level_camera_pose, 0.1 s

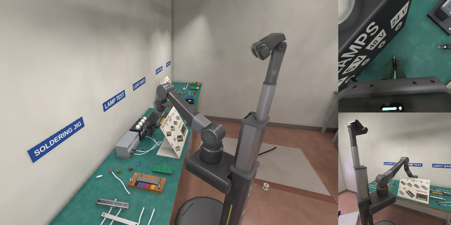R -180 871 1339, -19 94 28, 83 0 56, 11. Base. Camera 1666, 0 43 90, 100 1 0
R455718585481594528583500556011 B500500500

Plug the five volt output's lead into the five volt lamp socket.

R455718585481594528583500556000
